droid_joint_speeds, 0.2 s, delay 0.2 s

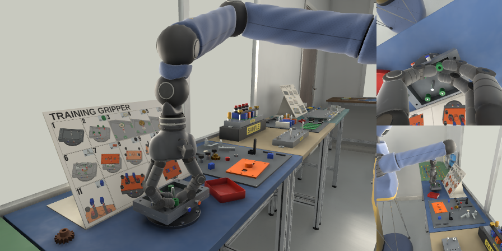R joints 105 0 -105 110 -69 10 140, 550 215 49, -2 3 -100, 50 87 1, 5, tips 0 -16 158, 15 15 160, -15 8 159. Torso joints 663. Base. Camera 185 646 342, 59 -79 -19, -80 -60 -1

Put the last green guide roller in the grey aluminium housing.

[0.00, -0.01, 0.00, -0.01, 0.00, 0.00, 0.00, 0.99, 0.000, 0.000, 0.000, 0.000, 0.000, 0.000, 0.000, 0.000, 0.000, 0.000, 0.000, 0.000, 0.00]
